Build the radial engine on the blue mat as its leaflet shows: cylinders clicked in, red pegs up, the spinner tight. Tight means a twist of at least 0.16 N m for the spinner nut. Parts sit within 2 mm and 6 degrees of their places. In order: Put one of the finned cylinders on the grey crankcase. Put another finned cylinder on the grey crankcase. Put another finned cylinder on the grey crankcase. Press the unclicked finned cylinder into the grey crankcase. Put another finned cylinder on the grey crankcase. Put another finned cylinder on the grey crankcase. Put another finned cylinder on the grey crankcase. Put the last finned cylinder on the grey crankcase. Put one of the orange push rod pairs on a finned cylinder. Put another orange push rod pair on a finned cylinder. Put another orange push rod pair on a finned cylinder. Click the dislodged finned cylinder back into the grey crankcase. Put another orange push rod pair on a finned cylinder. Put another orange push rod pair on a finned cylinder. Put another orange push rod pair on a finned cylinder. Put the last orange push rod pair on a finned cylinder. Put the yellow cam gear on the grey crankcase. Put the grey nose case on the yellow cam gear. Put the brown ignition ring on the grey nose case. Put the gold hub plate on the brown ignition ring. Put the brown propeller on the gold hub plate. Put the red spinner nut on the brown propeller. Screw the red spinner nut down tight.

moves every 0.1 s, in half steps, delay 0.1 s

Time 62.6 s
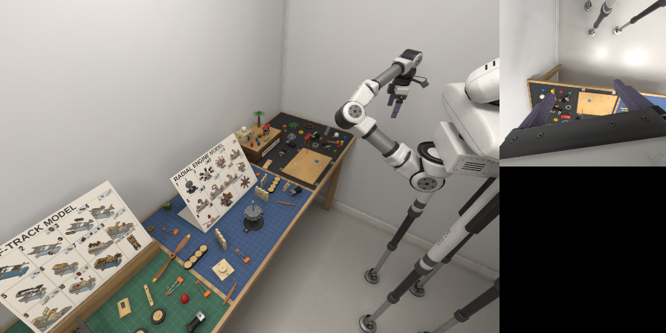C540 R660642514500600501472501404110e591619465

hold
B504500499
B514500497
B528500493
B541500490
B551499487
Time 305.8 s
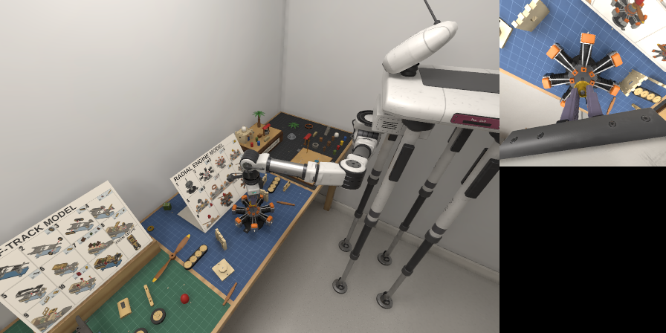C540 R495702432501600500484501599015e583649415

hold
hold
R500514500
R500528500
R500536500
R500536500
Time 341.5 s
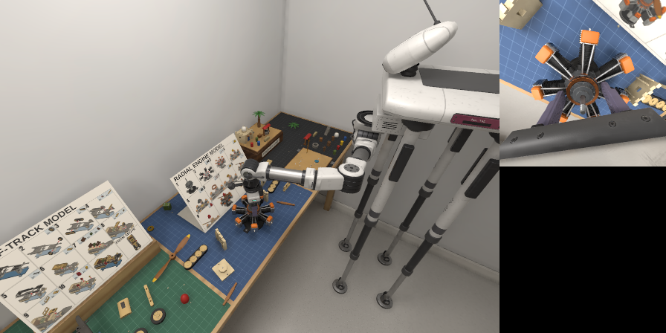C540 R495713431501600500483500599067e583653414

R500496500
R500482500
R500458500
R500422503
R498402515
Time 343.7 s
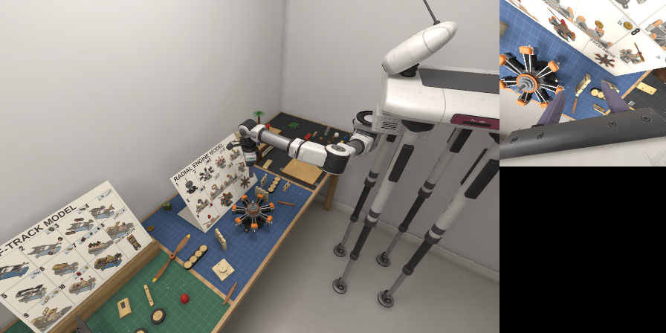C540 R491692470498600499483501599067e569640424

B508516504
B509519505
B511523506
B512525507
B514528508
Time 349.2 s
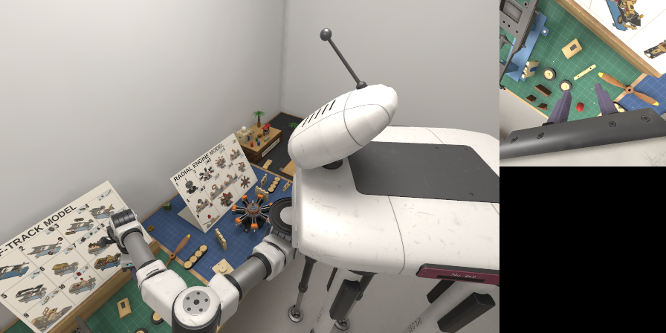C540 R396700361487598486479511597044e461635303

R498518620496506509500
R497518609496504509500
R496516598496502509500
R494516590497500508500
R491518585499498507500
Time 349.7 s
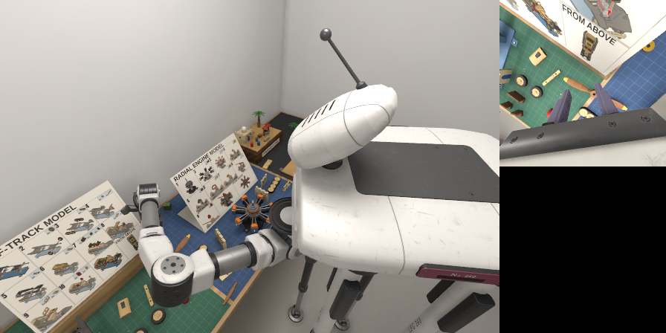C540 R396705391478596481482515597044e447636324

R486518579498494505500
R483518573500490504500
R479520569502486504500
R473522565505480502500
R465524560508470498500
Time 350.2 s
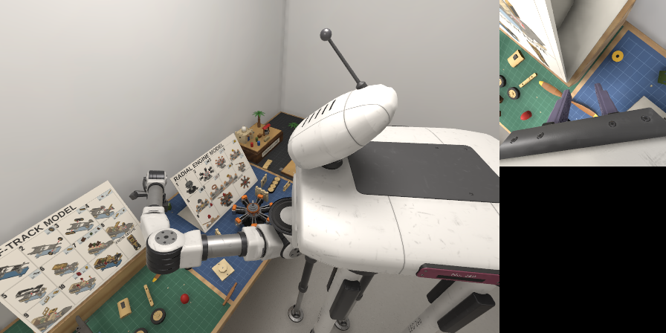C540 R391710411476595479472514595044e438641343

R459528557512462496500
R455528552515452499500
R454526546518448500500
R463518532515458499500
R475512522512472501500
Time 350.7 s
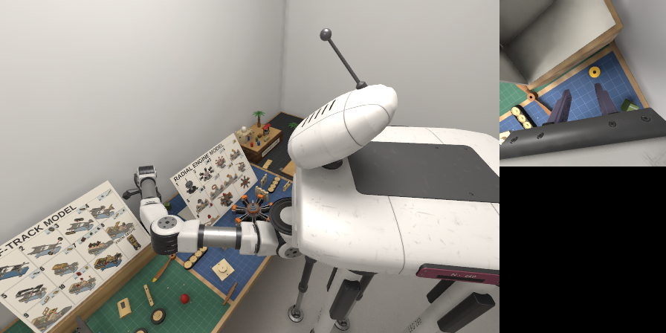C540 R379716426486598485437503577044e434650359

R486506512505486502500
hold
hold
hold
hold
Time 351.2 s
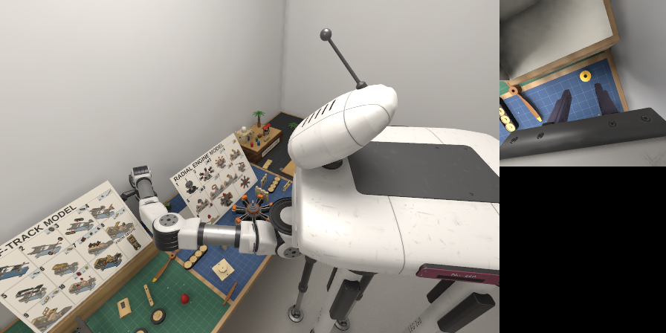C540 R377717428486598487430500571044e434652361

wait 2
R496516500503498501500
R489536501
R486556498
R485566496501502502500
R489558496
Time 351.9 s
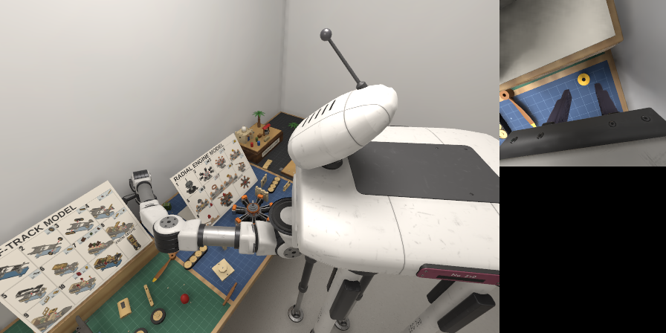C540 R374726427486598488429499571044e434657361

R494544496
R496532497
R496524497
R497514499
hold
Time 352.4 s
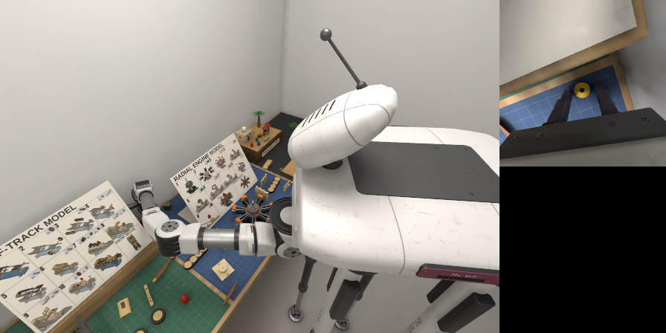C540 R372736426485598488430498571044e433662362

hold
hold
R499498498500498500494
hold
R500500500
R500500500500500500494
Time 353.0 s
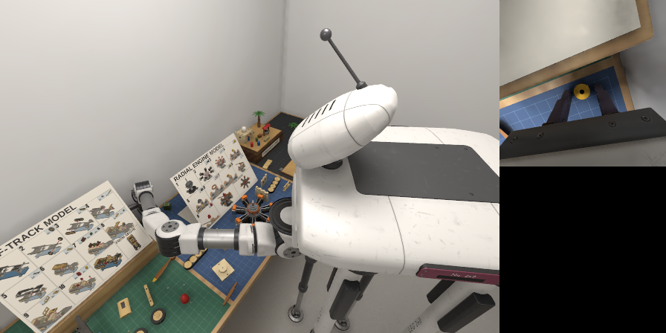C540 R372736426485598488429498571038e433662362

hold
R500500500500500500494
hold
R500500500500500500494
hold
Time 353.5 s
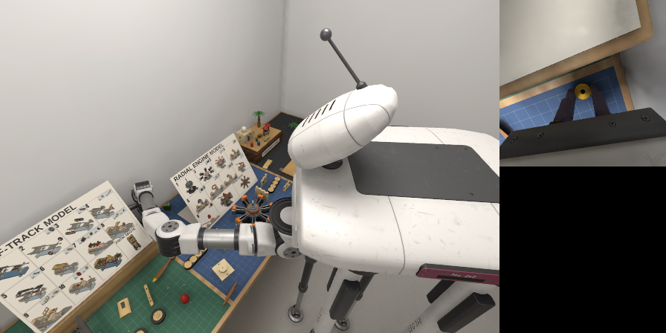C540 R372736426485598488429498571029e433662362

hold
R503490501
R504470504
R506440508
R510412511
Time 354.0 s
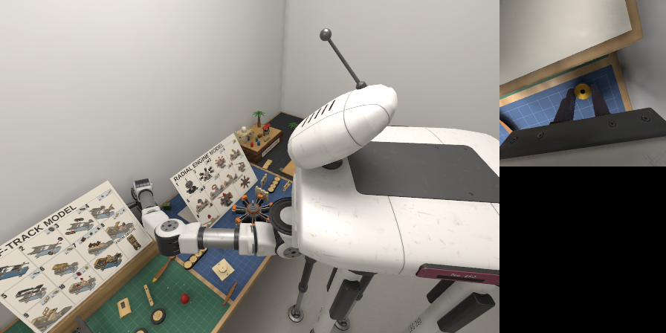C540 R374727428485598488429498571029e434658362

R527408504501510502500
R553428494500528504500
R571450482503536505500
R581460475504538504500e517470410
R587464467508536503500
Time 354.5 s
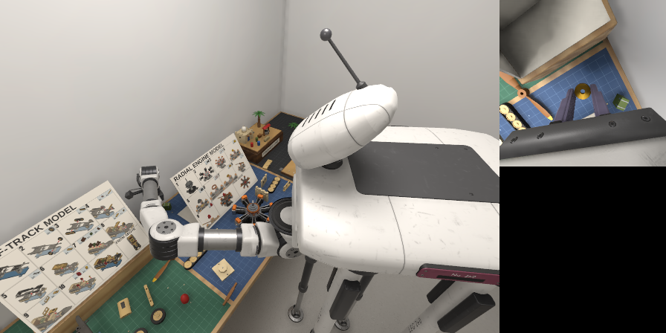C540 R388712425479598494448494585029e437646346

R593462462511532504500
R599462466510530502500
R606462475507528501500
R613468488503526501500
R620472502498524501500
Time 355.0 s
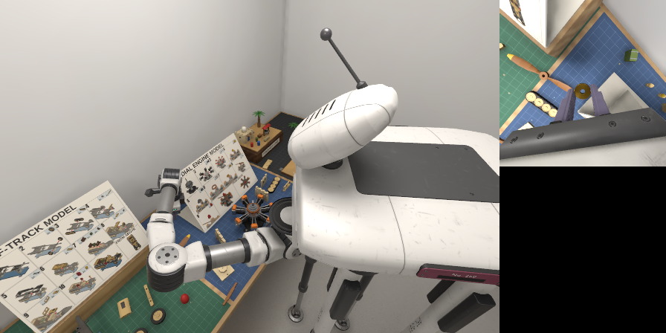C540 R416703418476597506474487596029e445639325

R623474512496520500500
R624476520494518501500e500474522
R626478524494516501500e483502538
R627480525494514501500e477504552
R625482526493512499500e481484568
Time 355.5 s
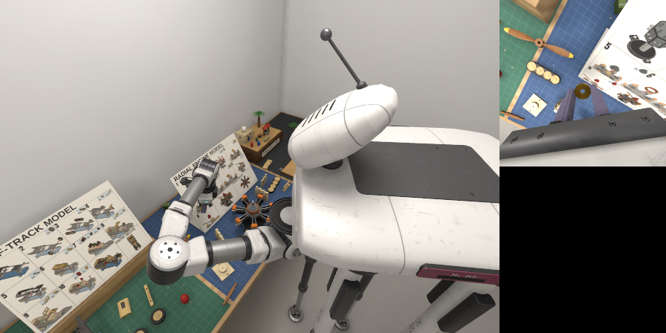C540 R450696423476597505490492599029e444634332

R628484527494510496500e479488582
R628484527496510496500e474504596
R626484528496510496500e481496608
R619488527495508494500
R609492525495508494500
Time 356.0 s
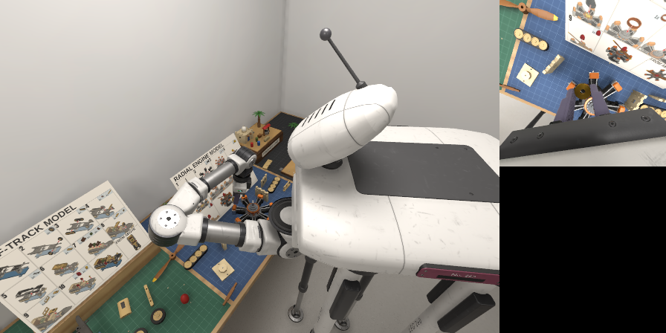C540 R483692430478598502498498600029e440630358

R581504519496506496500e503492586
R539518511e490530555
R511522504e487542527
hold
R500504500
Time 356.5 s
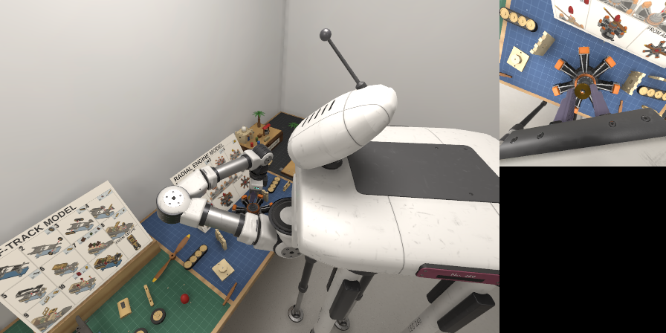C540 R494695432480598500501500600029e439634371

hold
hold
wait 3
R503500501
R504502503501500497500
R506504504
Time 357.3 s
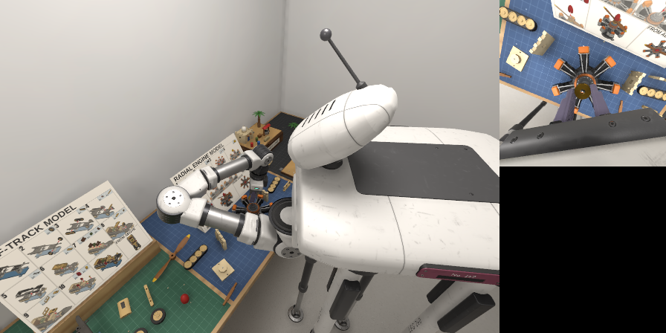C540 R495696432481598501501499600029e439634371

R505504502501500497500
R505504502499500498500
R503508501
R500510500
R500510500
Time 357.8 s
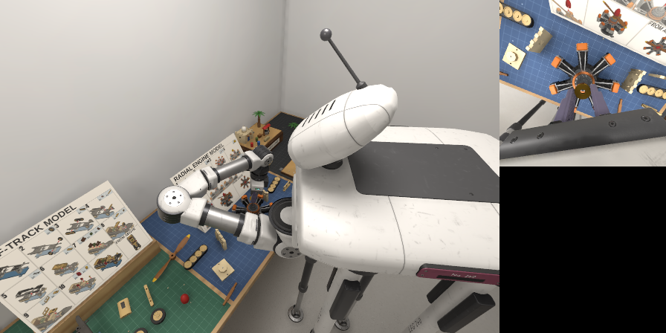C540 R496698433482598500501500600029e439635372

R500510500
R500510500
R500510500
R500512500
R500512500
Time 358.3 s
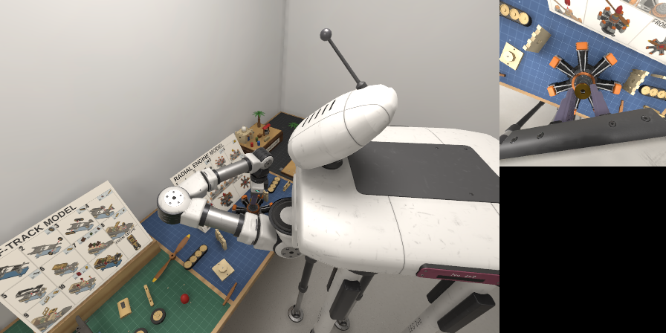C540 R495701433482598501501500600029e438636372

R500510500
R501510502
R501510502
R500510500
R500500500
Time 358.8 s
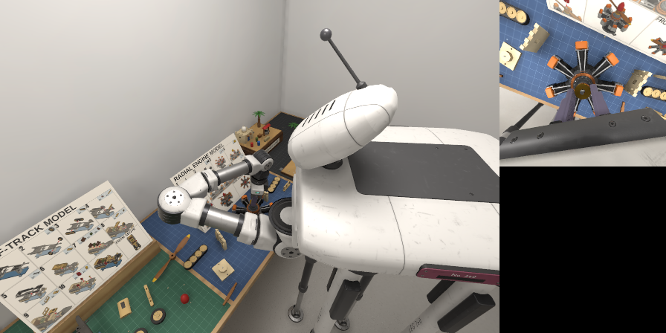C540 R495703433482598500501500600029e438636373

hold
hold
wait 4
R502500499
R504502498
R503502501
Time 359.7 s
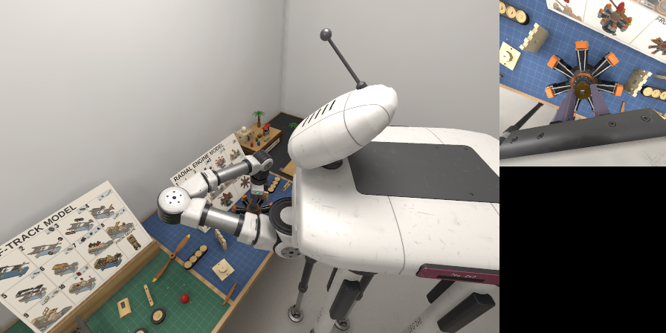C540 R495703433482598501501500600029e438636373

hold
R501504502501500497500
hold
R500504500
hold
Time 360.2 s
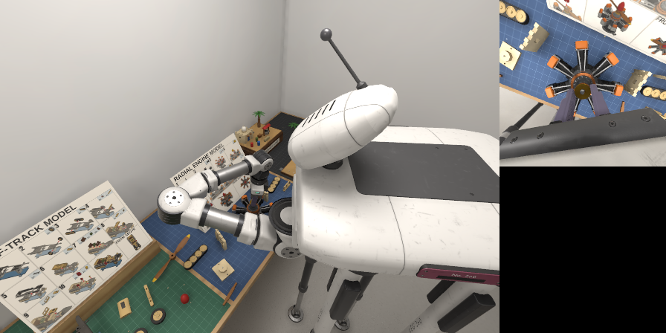C540 R495703433483598501501499600029e438637373

R501504497
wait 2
R502504499
hold
R502506499
R502508499
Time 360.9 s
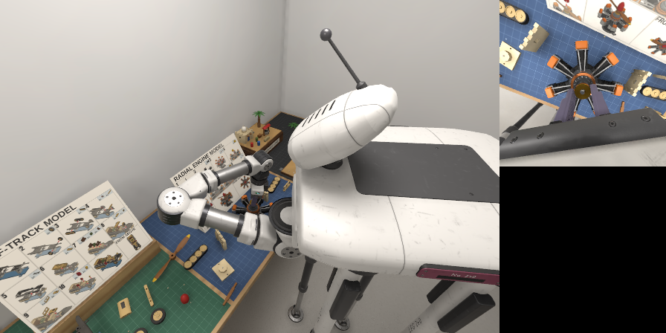C540 R495703433483598501501499600029e438637372

R502510499
R503510501
R503510501
R503510501
R503510501
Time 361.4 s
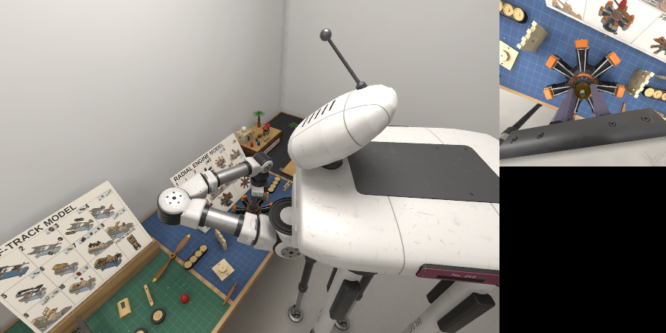C540 R495705433483598501501499600029e438638373

R503510501
R503510501
R503510501
R503508501
R503504501
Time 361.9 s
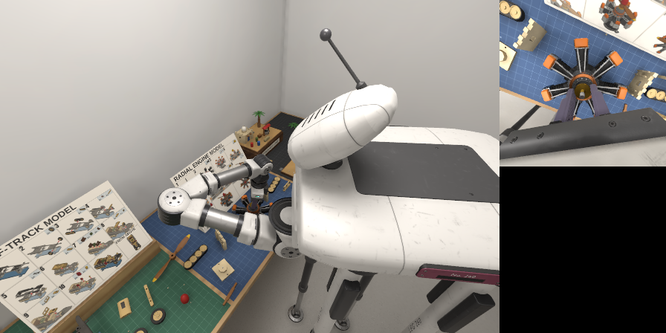C540 R495708433483598501501499600029e438638374

R503504501
hold
hold
R500500500500500500500
hold
hold
hold
R500500500500500500512
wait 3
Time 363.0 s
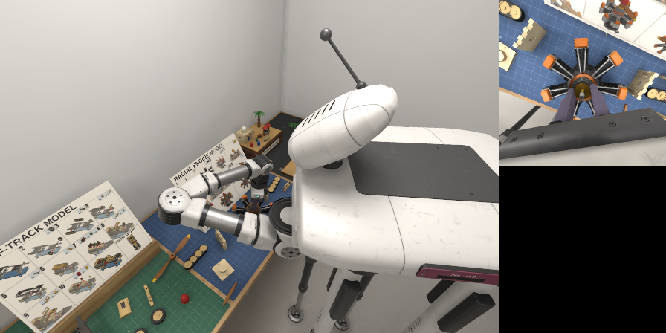C540 R495708433482598501501499600030e438638374

hold
hold
R500498500
R501486502
R500470500499502498503
R488446495500508496500
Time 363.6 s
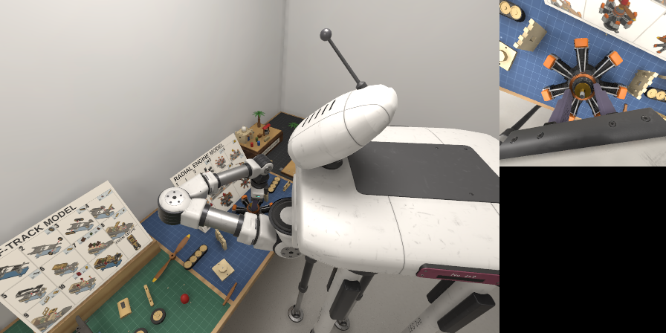C540 R496704433483599501501500600041e438637373

R471432488500518496500
R443462475497542490500e486540406
R415504465496566484500e482594377
R399528459495576482500
R400534457492576484500
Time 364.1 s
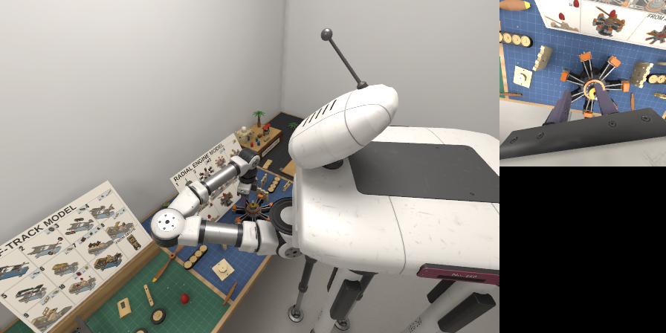C540 R481698427493600503537499593044e436651346

R401534456488576486500e518534412
R399534455487578487500e520508434
R395534452486578489500e519484450
R397534451484578490500e515470472
R395532452481576494500e510464484
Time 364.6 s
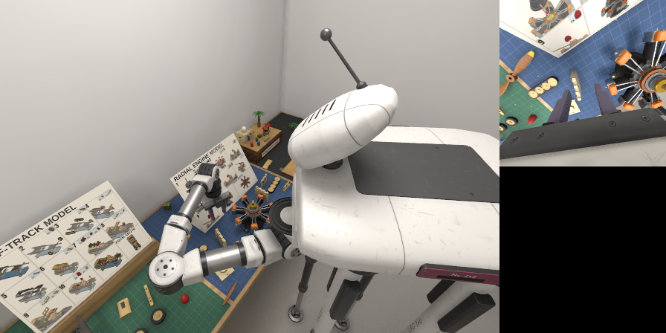C540 R453707414505600492589499546044e440654329

R394532455483576497500e505476497
R392532456482578500500e505464502
R392532456481576503500e504470503
R401526460484568504500e502484504
R417524468487558505500
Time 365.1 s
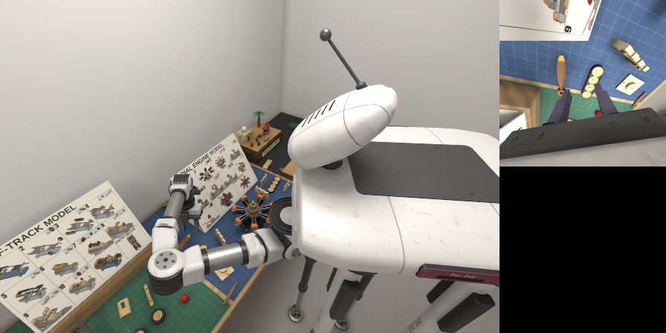C540 R422716400493596473596499472044e442647328

R440518479491542505500
R465510489496526504500
R484504495497512504500
hold
hold
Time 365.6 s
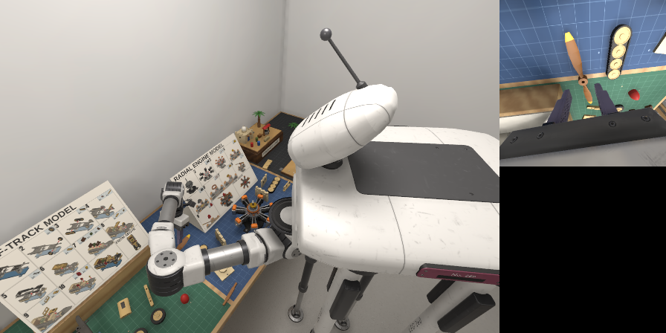C540 R413718397484594470588500452044e442647328

hold
hold
hold
R498500501
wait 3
R493506486507496496495
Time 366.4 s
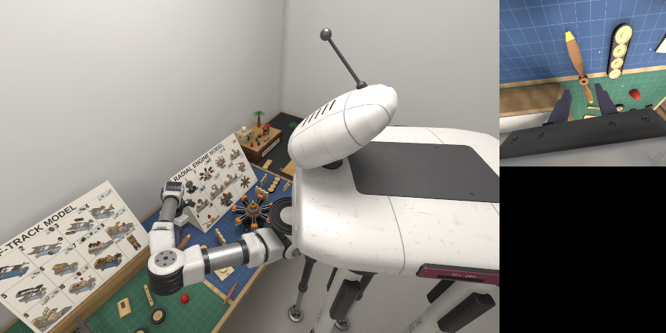C540 R412718397484594470588500452044e442647328

R484516472514492493500
R484544472512494494500
R487570479
R492568484
R494552488
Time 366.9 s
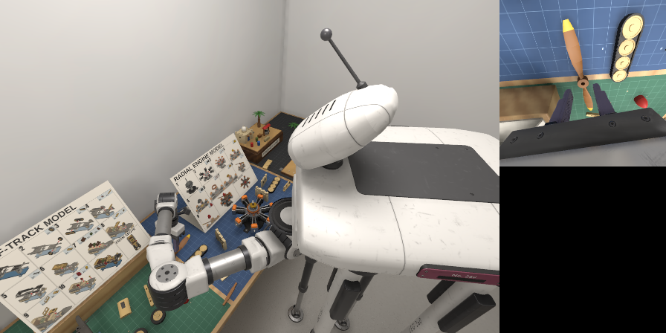C540 R409729391489597477589500455039e444654321

R495538491
R497528495
R499516498
hold
R500500500
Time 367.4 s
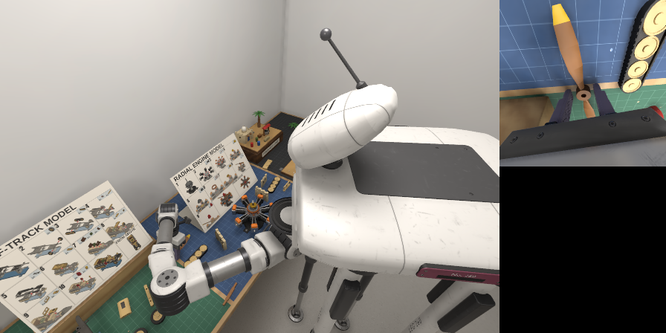C540 R408737389488597477589500455039e444658321

hold
R500500500500500500494
hold
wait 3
R500498500501500502494
hold
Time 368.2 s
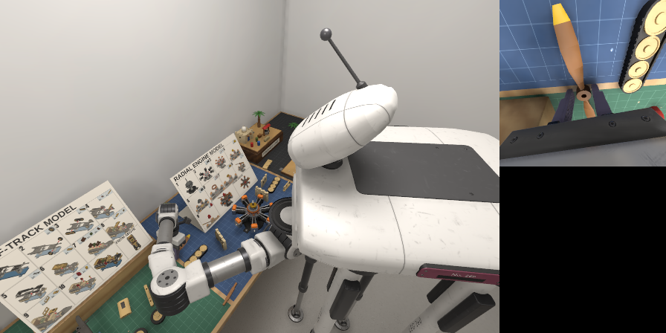C540 R408737389488597477589501455027e444658321

R500500500500500500494
hold
hold
R500498500
R502484504500500500494
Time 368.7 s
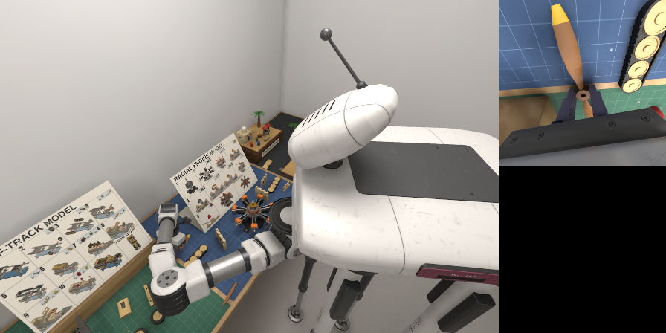C540 R408737389488597477589501455025e444657321

R505462509
R508428516
R516404519e504454504
R542402503e515454486
R564412481500504500500
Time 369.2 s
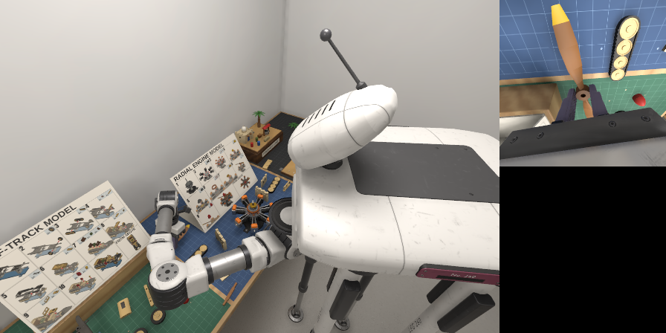C540 R415715392487597477589501455025e445648320

R581426461
R594438455499504498500
R601446465499506498500
R605452483499506498500
R607460513499506498500
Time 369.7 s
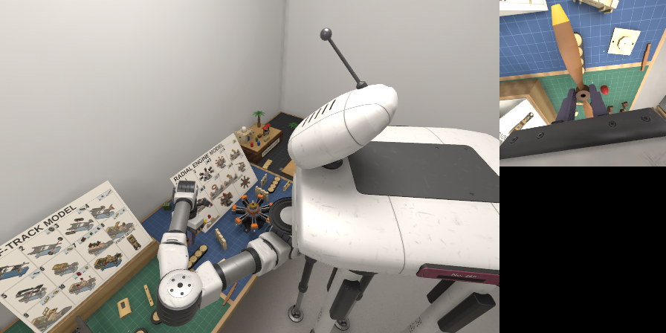C540 R439701384486597478587501450025e457637308

R606470541499506498500
R598480565500506500500
R592486579500506500500
R588490585501506497500
R587492588501504497500e449494625
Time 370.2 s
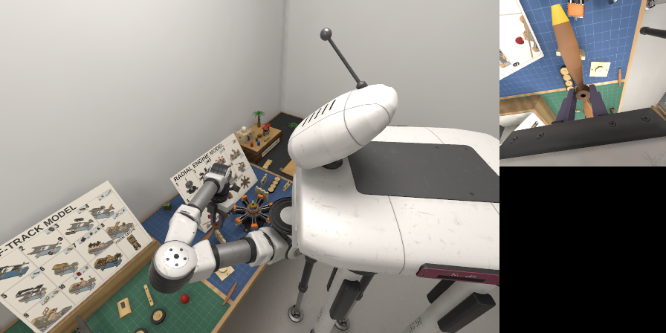C540 R465695402485596478584501446025e448627328

R587492588501504497500e451512637
R587492588502506499500e469498643
R584490587500506500500e484492645
R583490584500506500500e491512646
R573500573e498516624
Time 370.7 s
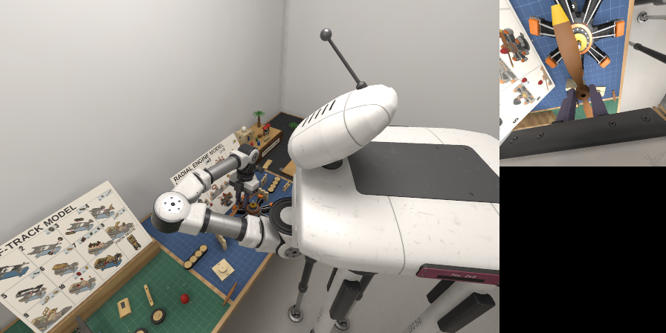C540 R488692425484596479581501442025e441628367

R558512558501504497500
R532520533
R512524510
R500516500
hold
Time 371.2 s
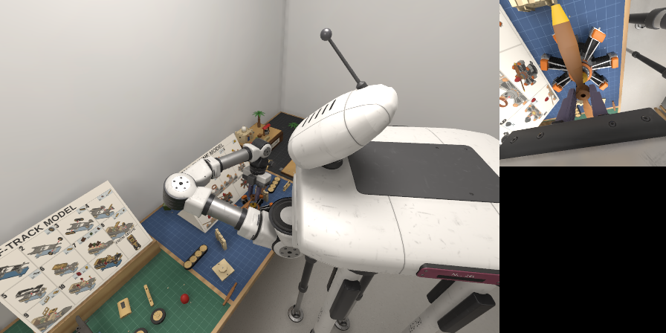C540 R496697433485597480580500440025e442630381

hold
R500500500
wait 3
R499502498
R497506499497498504500
R497508499
R498508501
R499510498
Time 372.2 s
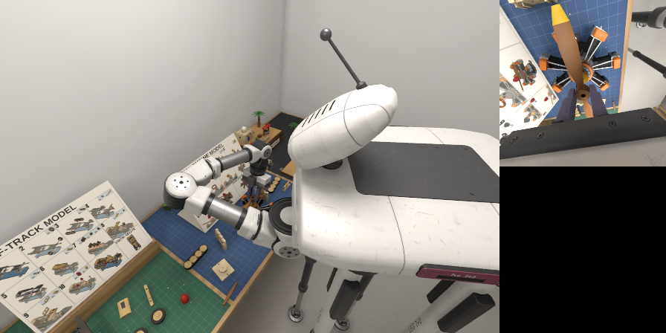C540 R495698433483596479581501441025e442630382

R499512498
R500512500
R500498500
hold
hold
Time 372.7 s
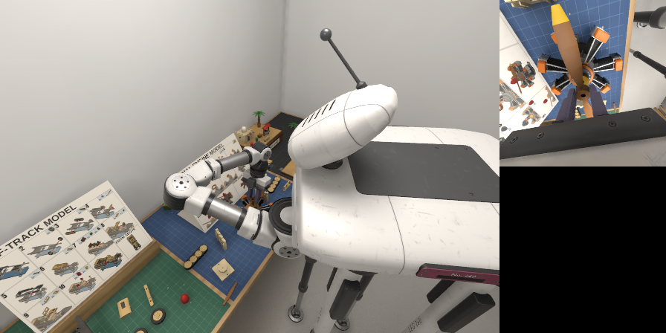C540 R495699433484596479581501441025e442630382

hold
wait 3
R499500498
R499502498500502500500
hold
hold
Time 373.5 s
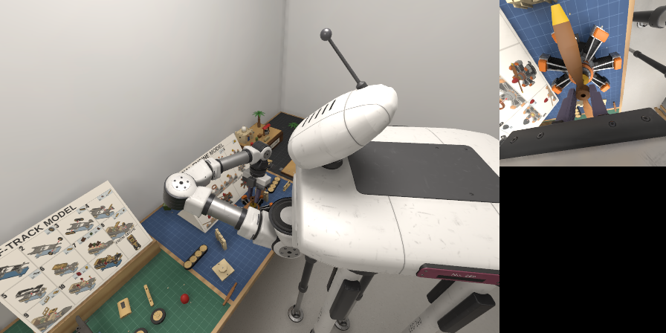C540 R495699433483596479580501440025e442631381

hold
R502504499
R500504500
R500502500
R498498501
hold
R498500501
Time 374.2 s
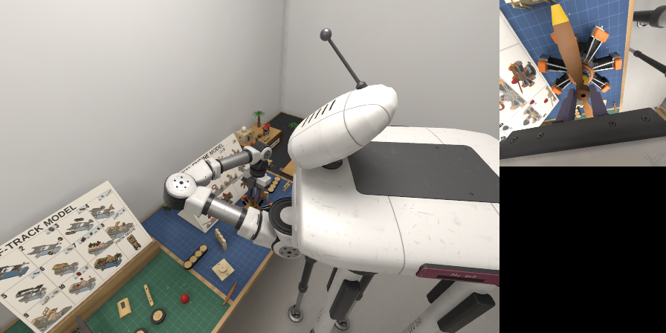C540 R495700433483596479580501440025e442631382

hold
R499502498
R499504498
R499506498
R500506500
R500508500
